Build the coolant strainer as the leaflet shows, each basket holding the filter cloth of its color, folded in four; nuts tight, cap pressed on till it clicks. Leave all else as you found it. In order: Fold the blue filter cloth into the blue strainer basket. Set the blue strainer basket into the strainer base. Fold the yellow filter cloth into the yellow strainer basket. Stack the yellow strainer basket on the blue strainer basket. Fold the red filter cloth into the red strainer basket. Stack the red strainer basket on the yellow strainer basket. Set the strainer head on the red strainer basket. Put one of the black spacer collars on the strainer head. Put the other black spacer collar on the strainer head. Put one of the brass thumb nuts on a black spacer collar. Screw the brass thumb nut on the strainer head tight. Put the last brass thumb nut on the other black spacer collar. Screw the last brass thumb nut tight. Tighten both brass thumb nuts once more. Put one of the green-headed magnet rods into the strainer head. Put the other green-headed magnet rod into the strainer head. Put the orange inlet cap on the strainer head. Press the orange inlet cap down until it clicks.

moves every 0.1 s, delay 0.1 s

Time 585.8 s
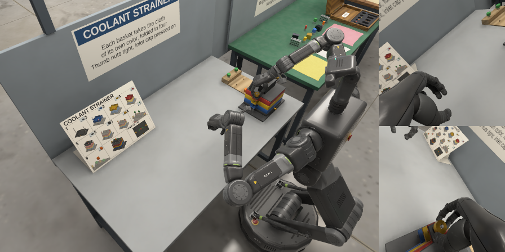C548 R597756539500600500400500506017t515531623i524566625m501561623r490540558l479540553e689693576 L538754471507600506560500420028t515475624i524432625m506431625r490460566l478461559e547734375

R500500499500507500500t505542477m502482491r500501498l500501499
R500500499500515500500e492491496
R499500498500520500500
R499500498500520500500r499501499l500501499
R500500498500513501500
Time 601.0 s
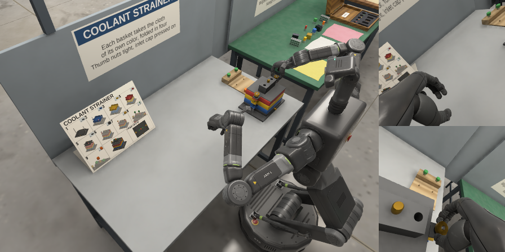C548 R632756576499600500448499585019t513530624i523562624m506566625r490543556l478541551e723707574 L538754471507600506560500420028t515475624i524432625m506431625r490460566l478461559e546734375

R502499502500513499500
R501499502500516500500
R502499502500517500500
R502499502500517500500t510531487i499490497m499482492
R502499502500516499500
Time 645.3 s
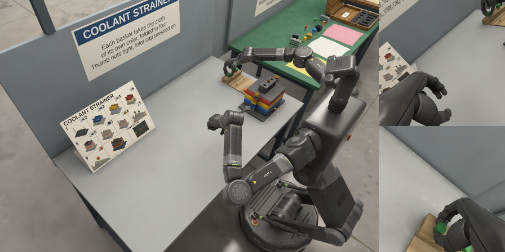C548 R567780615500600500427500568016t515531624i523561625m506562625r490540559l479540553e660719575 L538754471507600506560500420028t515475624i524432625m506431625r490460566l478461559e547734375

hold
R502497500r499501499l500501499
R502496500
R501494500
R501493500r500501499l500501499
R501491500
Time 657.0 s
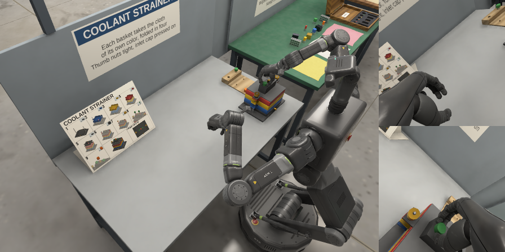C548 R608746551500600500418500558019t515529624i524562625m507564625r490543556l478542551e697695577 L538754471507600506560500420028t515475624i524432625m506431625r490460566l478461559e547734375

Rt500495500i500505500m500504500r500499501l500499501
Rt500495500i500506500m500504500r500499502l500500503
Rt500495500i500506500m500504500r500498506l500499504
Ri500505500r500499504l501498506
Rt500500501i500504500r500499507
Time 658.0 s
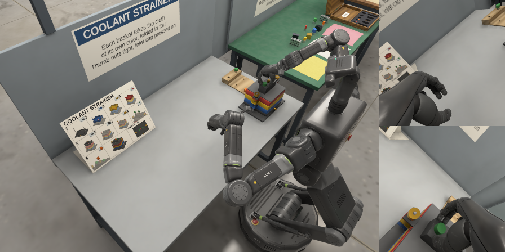C548 R608746551500600500418500558030t515525624i523571625m506570625r490540566l478540559e697695576 L538754471507600506560500420028t515475624i524432625m506431625r490460566l478461559e547734375

Rt501510498m500495499r500500497l501500498
Rt501509498i500495499m500494499
R501498501t499494501i500499500m501501501r500500501l500500501
R501495501t499492501
R500491501t499491502m501503501
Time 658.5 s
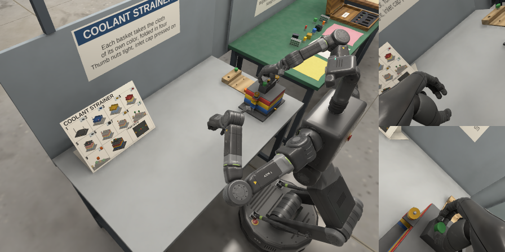C548 R608746551500600500418500558022t516530624i523567625m506567625r490540564l479539558e697694576 L538754471507600506560500420028t515475624i524432625m506431625r490460566l478461559e547734375

R501488500t500496500m500501500e504493498
R501485500t500500501e503492497
R501484500t500502500e503492497
R500487500
hold
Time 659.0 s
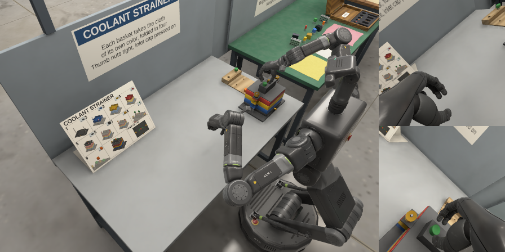C548 R608740551500600500418500558028t515525625i523568625m506568625r490540566l479539559e698692575 L538754471507600506560500420028t515475624i524432625m506431625r490460566l478461559e547734375

R501497500
hold
hold
R496496509i500501500
R491492517t500499499m500501500
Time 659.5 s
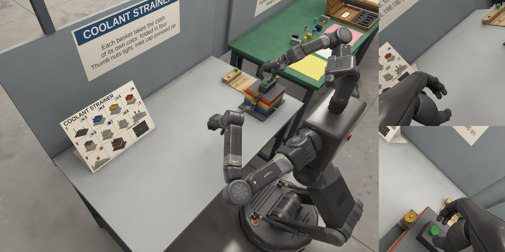C548 R608738551500600500418500558028t515525625i523568625m506568625r490540566l479539559e698691575 L538754471507600506560500420028t515475624i524432625m506431625r490460566l478461559e547734375

R488491523499501501500
R489492524500502500500t500499500
R490495526500502500500
R490498527
R491501529500502501500e500504502
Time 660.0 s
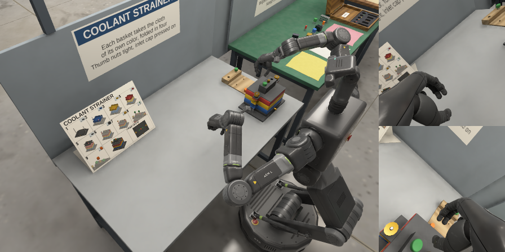C548 R603735562500600500419500559030t515524624i523569625m506569625r490540566l479539559e697692576 L538754471507600506560500420028t515475624i524432625m506431625r490460566l478461559e547734375

R491503532e498503501
R491504535500502500500
R491506538500502500500
R491506539
R492508540501502501500
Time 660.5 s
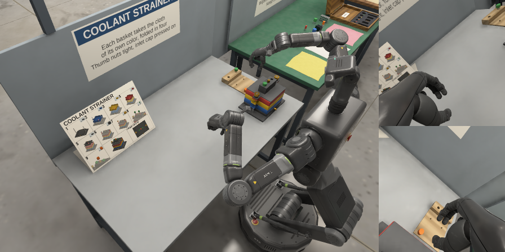C548 R598737579500600499421500562030t515524625i523569625m506569625r490540566l479539559e696695577 L538754471507600506560500420028t515475624i524432625m506431625r490460566l478461559e547734375

R491509540501503500500
R491510540
R489512539500502500500e487506502
R488513538500502501500e485507502
R488515537501502501500e482508502
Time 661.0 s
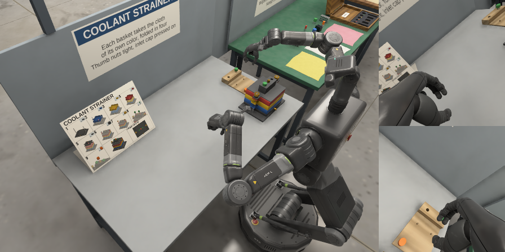C548 R593743599500600499424501565030t515524625i523569625m506569625r490540566l479539559e691699578 L538754471507600506560500420028t515475624i524432625m506431625r490460566l478461559e547734375

R488519536501502500500e480511502
R488521534501502500500e479510501
R488521531500502501500
R489522528
R491522525501502501500
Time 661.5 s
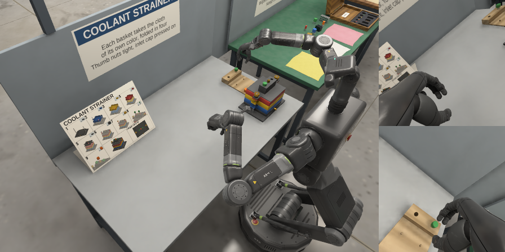C548 R586753616500600499426501567030t515524625i523569625m506569625r490540566l479539559e681704579 L538755471507600506560500420028t515475624i524432625m506431625r490460566l478461559e547734375

R492522522
R493520519
R495520516500501500500
R496521513
R498522511
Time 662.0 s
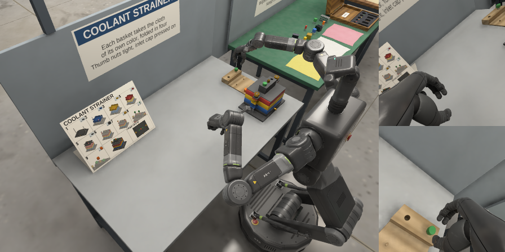C548 R582764626500600500427500568030t515524625i523569625m506569625r490540566l479539559e673711579 L538754471507600506560500420028t515475624i524432625m506431625r490460566l478461559e547734375

R498521509
R499514506
hold
hold
hold
hold
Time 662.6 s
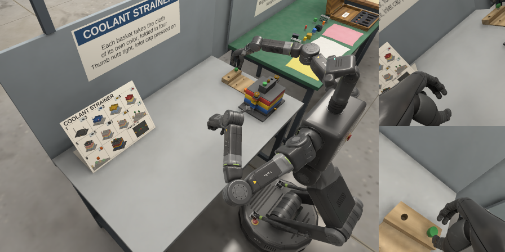C548 R581771630500600500427500568030t515524625i523569625m506569625r490540566l479539559e669717578 L538754471507600506560500420028t515475624i524432625m506431625r490460566l478461559e547734375

hold
R501502499
R502506499
R502510499
R502512500
R501512500e497504500
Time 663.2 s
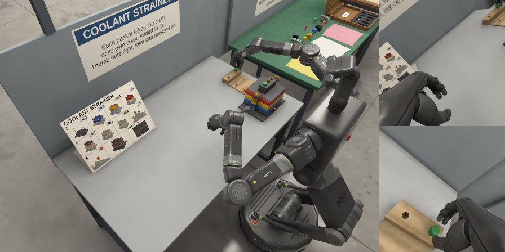C548 R581774630500600500427500568030t515524625i523569625m506569625r490540566l479539559e670718579 L538754471507600506560500420028t515475624i524432625m506431625r490460566l478461559e547734375

R500510500e498502499
R501508499
R501507499
R501505500
R501504500
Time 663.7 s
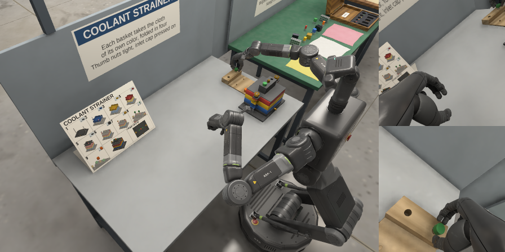C548 R581779630500600500427500569030t515524625i523569625m506569625r490540566l479539559e669719579 L538754471507600506560500420028t515475624i524432625m506431625r490460566l478461559e547734375

hold
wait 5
R501498499
hold
hold
hold
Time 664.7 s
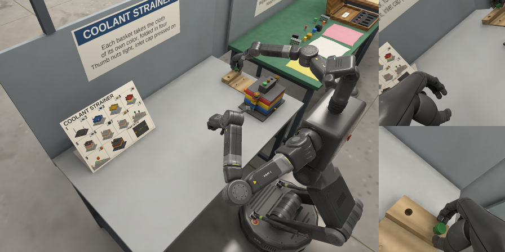C548 R581780629500600500427500568030t515524625i523569625m506569625r490540566l479539559e669720579 L538754471507600506560500420028t515475624i524432625m506431625r490460566l478461559e547734375

Rt500503500i500498500m500498500
Rt500506500i500496500m500495500
R502499500
Rt500505500i500496500m500495500
Rt500505500i500496500m500495500
Rt500499500i500496500m499500500
Ri500496500m500501499
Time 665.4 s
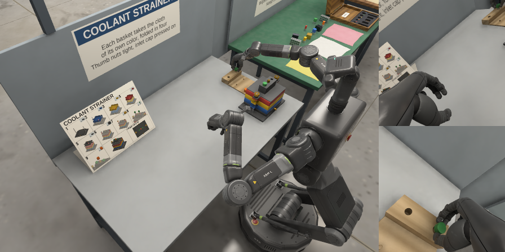C548 R582780630500600500427500568019t515530625i524564625m506564626r490540566l479539559e669720579 L538754471507600506560500420028t515475624i524432625m506431625r490460566l478461559e547734375

Rt500508498i500498500m500496499
Rt502519494i499495498m500492497r500501498l500500498
Rr500500497
Rt502518494i499493497m500491496l501500497
Ri499492497m500490496r500500497
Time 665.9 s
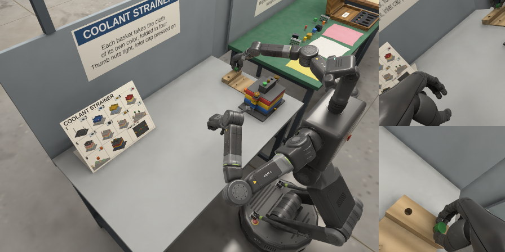C548 R582780630500600500427500568016t515532624i524563625m506564625r490541564l479540558e669720579 L538754471507600506560500420028t515475624i524432625m506431625r490460566l478461559e547734375

Rr500500497l501501498
Rl500500498
Rr500500497l500500498
hold
Rr500501497l500501498
hold
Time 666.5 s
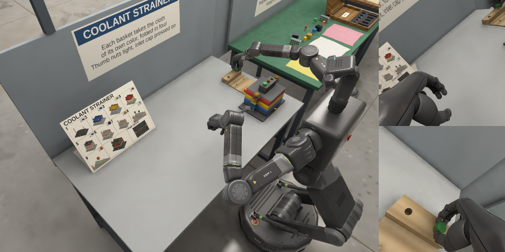C548 R582780630500600500427500568016t516532624i524562625m507563625r491540559l479540554e669720579 L538754471507600506560500420028t515475624i524432625m506431625r490460566l478461559e547734375

hold
R501497500r499501498l500501498
R501496500
R501494499
R501493499r500502499
R501491499
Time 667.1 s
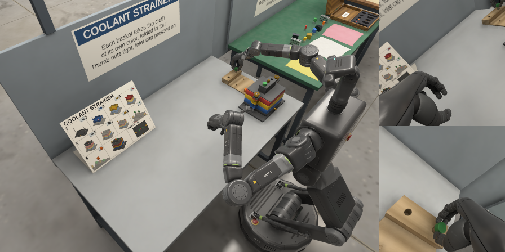C548 R582779630500600500427500568016t516532624i524562625m507563625r490542556l478542551e669719579 L538754471507600506560500420028t515475624i524432625m506431625r490460566l478461559e547734375

R501490500
R501488500
R501487500
R501486500
R501486499
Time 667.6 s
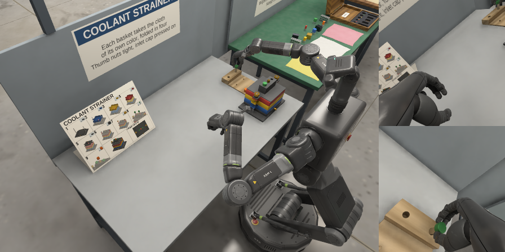C548 R581774630500600500427500568016t516532624i524562625m507563625r490543556l478542551e670718579 L538754471507600506560500420028t515475624i524432625m506431625r490460566l478461559e547734375

R501483500
R501481500
R501477500
R501477499
R501483499m499489496
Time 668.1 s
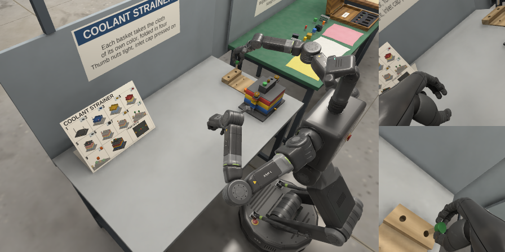C548 R581765630500600500427500569016t516532624i524562625m507563625r490543556l478542551e670714578 L538754471507600506560500420028t515475624i524432625m506431625r490460566l478461559e547734375

hold
Rt502518494m499489495
Rt502521493i498491497m500488494
Rt502523492i498490497m500486494
Rt502524491i498489497
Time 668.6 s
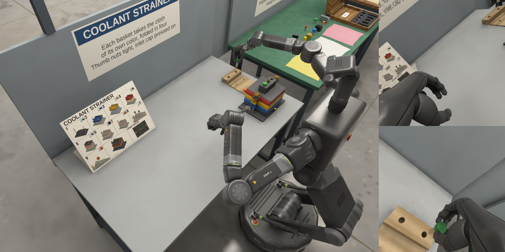C548 R581763630500600500427500568015t516532624i524562625m506563625r490543556l478542551e670713578 L538754471507600506560500420028t515475624i524432625m506431625r490460566l478461559e547734375

R502497499e501495499
R504489497m499486494
R506479495
R507474493
R508472492500499500500
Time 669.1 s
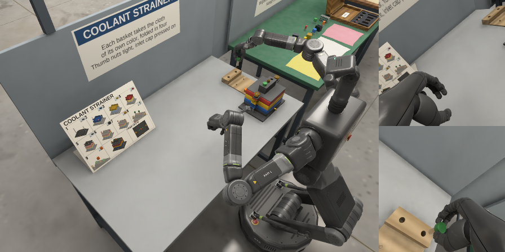C548 R583758628500600500427500568015t516532624i524561625m507563625r490543556l478542551e671710578 L538754471507600506560500420028t515475624i524432625m506431625r490460566l478461559e547733375

R509473490
R510474488500499500500
R511475487
R512476484500499500500
R513476481500498500500e518486499
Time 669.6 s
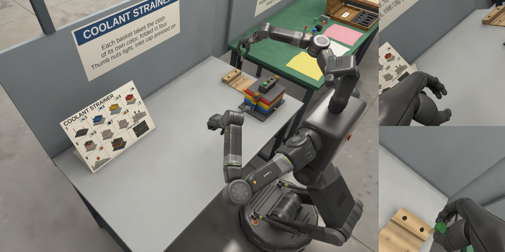C548 R587746623500600500426500568015t516532624i524561625m506563625r490543556l478542551e678704578 L538754471507600506560500420028t515475624i524432625m506431625r490460566l478461559e547733375

R514476477
R515476473499498500500
R517475469499498500500
R518477465500497500500
R519480463
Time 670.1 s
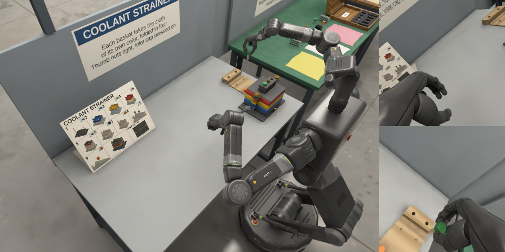C548 R594734610500600500424500565015t516532624i524561625m506563625r490543556l478542551e688698578 L538754471507600506560500420028t515475624i524432625m506431625r490460566l478461559e547734375

R519484462500498500500e523492497
R519487463499498500500e522491496
R520492463499497500500
R520496464499497499500
R520499466
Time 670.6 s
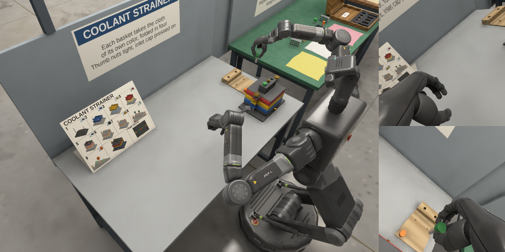C548 R603728592499600500421499562015t516532624i524561625m506563625r490543556l478542551e699695576 L538754471507600506560500420028t515475624i524432625m506431625r490460566l478461559e547734375

R519500467500498500500
R519501469500497500500t501524491i498490496m499486493
R519500471
R519500474499498500500e515499496
R518501476
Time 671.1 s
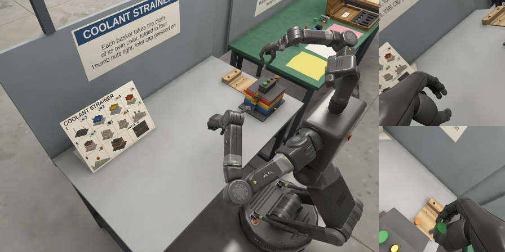C548 R612729576500600501419499559015t516532624i524561625m506562625r490543556l478542551e708696576 L538754471507600506560500420028t515475624i524432625m506431625r490460566l478461559e547734375

R517504479499499500500
R516507480
R516509483
R515510484
R510507490
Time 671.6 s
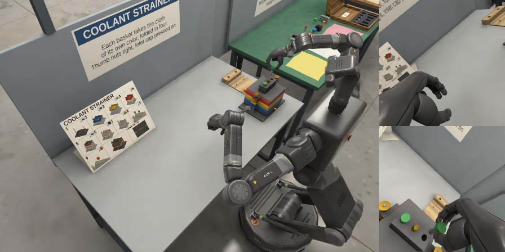C548 R620732566499600500419499558015t516532624i524561625m506562625r490543556l478542551e715698574 L538754471507600506560500420028t515475624i524432625m506431625r490460566l478461559e547734375

R504503496
hold
hold
hold
hold
